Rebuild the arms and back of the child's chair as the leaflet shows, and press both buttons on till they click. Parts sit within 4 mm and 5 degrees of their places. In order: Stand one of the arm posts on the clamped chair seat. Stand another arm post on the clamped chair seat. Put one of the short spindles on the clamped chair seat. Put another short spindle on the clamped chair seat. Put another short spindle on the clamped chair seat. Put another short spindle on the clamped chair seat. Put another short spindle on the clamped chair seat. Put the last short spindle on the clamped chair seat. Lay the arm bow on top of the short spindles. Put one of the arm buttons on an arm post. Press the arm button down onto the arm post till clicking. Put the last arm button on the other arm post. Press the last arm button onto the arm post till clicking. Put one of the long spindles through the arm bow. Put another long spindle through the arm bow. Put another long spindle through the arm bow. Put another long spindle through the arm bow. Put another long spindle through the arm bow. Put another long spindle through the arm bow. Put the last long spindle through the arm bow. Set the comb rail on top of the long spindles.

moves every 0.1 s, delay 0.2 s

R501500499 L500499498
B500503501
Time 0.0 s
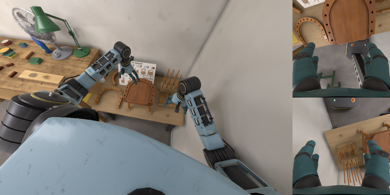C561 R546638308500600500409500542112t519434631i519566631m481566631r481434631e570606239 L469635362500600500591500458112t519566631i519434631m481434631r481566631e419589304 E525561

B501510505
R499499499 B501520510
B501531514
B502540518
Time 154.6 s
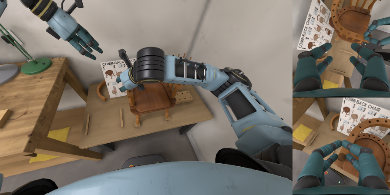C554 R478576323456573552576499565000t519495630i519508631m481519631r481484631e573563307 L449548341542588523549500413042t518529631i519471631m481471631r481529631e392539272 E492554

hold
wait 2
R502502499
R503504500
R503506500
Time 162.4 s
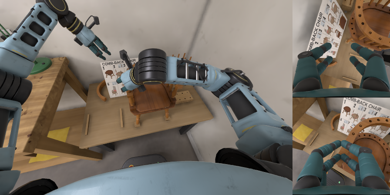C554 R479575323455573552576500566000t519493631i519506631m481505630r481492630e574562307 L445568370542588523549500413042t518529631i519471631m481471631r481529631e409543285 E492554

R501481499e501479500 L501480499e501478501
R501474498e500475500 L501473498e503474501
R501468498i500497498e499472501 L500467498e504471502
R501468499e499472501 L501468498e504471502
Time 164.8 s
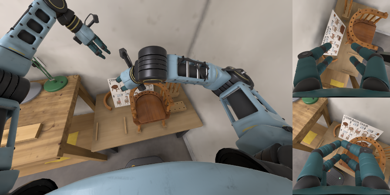C554 R479574323455573552576500566000t519493630i519507630m481505630r481492630e574561307 L445568371542588523549500413042t518529631i519471631m481471631r481529631e409542285 E492554

hold
B503500500
R500499498 B510501500
B521502500
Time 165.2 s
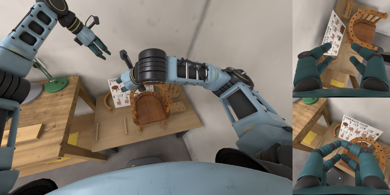C554 R479575323455573552576500566000t519493630i519507630m481505630r481492630e574561307 L445568371542588523549500413042t518529631i519471631m481471631r481529631e409542285 E492554

B532502500
B540503500
B545504500
B546504500
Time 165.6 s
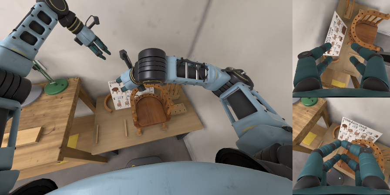C554 R479574324455573552576500566000t519493630i519507630m481505630r481492630e573562311 L445568371542588524549500413042t518529631i519471631m481471631r481529631e409542290 E492554

B545503500
B540503500
B532502500
B522502500
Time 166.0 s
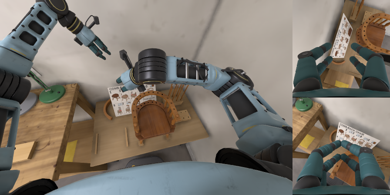C554 R479575323455573552576500566000t519493630i519507630m481505630r481492630e574561308 L445568370542588523549500413042t518529631i519471631m481471631r481529631e409542286 E492554

B512501500
hold
hold
hold
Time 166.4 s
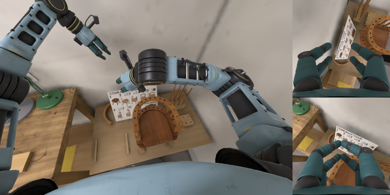C555 R479575322455573552575500566000t519493630i519507630m481505630r481492630e574561305 L445568370542588523549500413042t518529631i519471631m481471631r481529631e409542283 E492554

hold
hold
hold
hold
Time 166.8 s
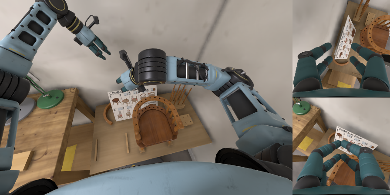C554 R479575323455573552576500566000t519493630i519507630m481505630r481492630e574561307 L445568371542588523549500413042t518529631i519471631m481471631r481529631e409542286 E492554

hold
hold
hold
hold
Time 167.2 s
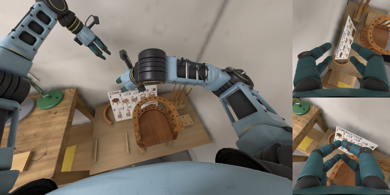C554 R479575323455573552576500566000t519493630i519507630m481505630r481492630e574561307 L445568370542588523549500413042t518529631i519471631m481471631r481529631e409542285 E492554

R508505504499501500500
R516511509499503499500t500499500i500499499m500499499r500501500
R529520516498505499500t500492500i500507500m500506500r500496500
R539527523497506498500t500487501i500513501m500511501r500491501
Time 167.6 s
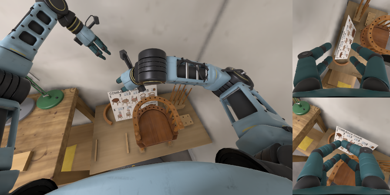C554 R480575324455573552576500565000t519493630i519507630m481505630r481492630e576562306 L445568371542588523549500413042t518529631i519471631m481471631r481529631e409542285 E492554

R546534528496508498500t500488501i500514501m500512501r500491501
R550536530496508498500i500509501r500493501e542508477
R551538531496509497500t500498500
R552538531496509497500i500501500
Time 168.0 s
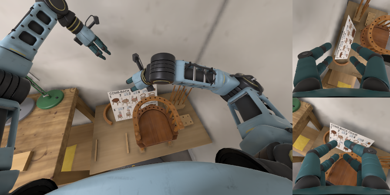C554 R492585331460576552580501560021t519481631i519518631m481515631r481485631e588566300 L445568371542588523549500413042t518529631i519471631m481471631r481529631e409542285 E492554

R551538531496509497500i500499500
R551538531496509497500t500501500
R551538531496509497500
R551538531496509497500e520499482
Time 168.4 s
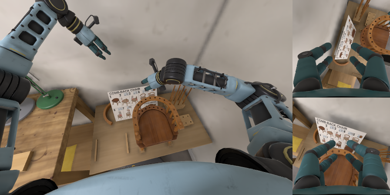C554 R509597342468579552586502551023t519480631i519520631m481518631r481482631e600568292 L445568371542588523549500413042t518529631i519471631m481471631r481529631e409542285 E492554

R551537531496509498500
R551537531496509498500t500501500i500499500
R552537531496509498500
R552537532496509497500
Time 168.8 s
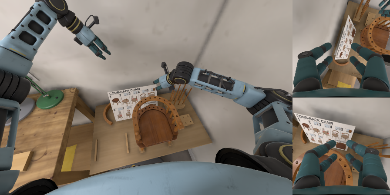C554 R525610353475583550590502543022t519481631i519519631m481518631r481482631e606568286 L445568371542588523549500413042t518529631i519471631m481471631r481529631e409542285 E492554

R551537532496509497500
R550538531496508497500
R545540528497508497500
R538541523497507498500
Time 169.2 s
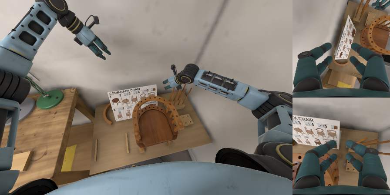C554 R543623364482586548594501533020t519482631i519518631m481518631r481482631e607569284 L445568371542588523549500413042t518529631i519471631m481471631r481529631e409542285 E492554

R526537515e492508505
R514530507
R505518502
hold
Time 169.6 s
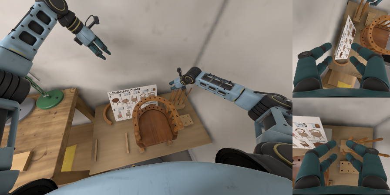C554 R555636371487588546596501527020t519482631i519518631m481518631r481482631e606572284 L445568371542588523549500413042t518529631i519471631m481471631r481529631e408542285 E492554

R499502499
hold
hold
hold
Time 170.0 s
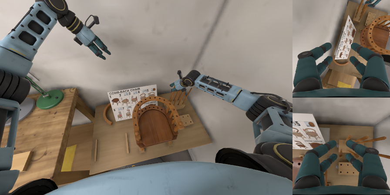C554 R555639372487588546596500527020t519482631i519518631m481518631r481482631e605572285 L445568371542588523549500413042t518529631i519471631m481471631r481529631e409542285 E492554

hold
hold
R499499499
hold
R499499499
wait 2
R499505498
R499512498500500499500
R499516498
R500516498
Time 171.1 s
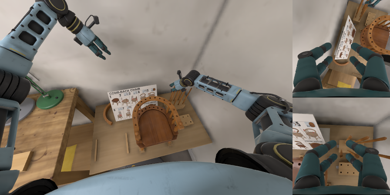C554 R555640372487588546596500527020t519482631i519518631m481518631r481482631e605573285 L445568371542588523549500413042t518529631i519471631m481471631r481529631e409542285 E492554

R500511498
hold
hold
R500500499t500505500i500495500m500494500r500505500
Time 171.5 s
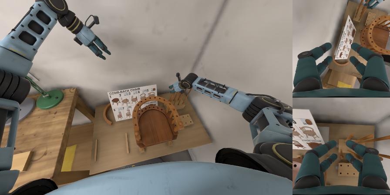C554 R555645371488588546596500527020t519482631i519518631m481518631r481482631e604575285 L445568371542588523549500413042t518529631i519471631m481471631r481529631e409542285 E492554

hold
Rt500505500i500495500m500494500r500505500
Rt500505500i500495500m500494500r500505500
Rt500505500i500495500m500494500r500505500
